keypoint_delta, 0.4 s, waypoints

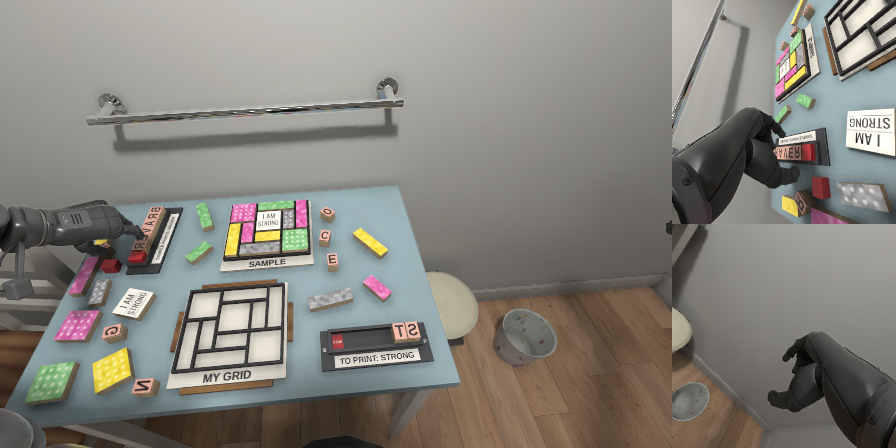R 627 472 354, 24 92 31, -27 -24 93, 34, tips 15 13 125, 15 80 125, 6 43 74, -10 40 66, -22 39 60. L -441 502 397, -15 92 36, -86 6 -51, 34, tips 15 -13 124, 15 -80 125, 7 -44 74, -10 -40 66, -21 -39 59. Base. Camera 587, -1 75 66, 100 2 0

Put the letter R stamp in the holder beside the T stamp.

R500500500501501496499498504i500500500m500501500r500500500l500500500 L435522523482492494453487514t500500500i500500500m500500500r500500499l501500499
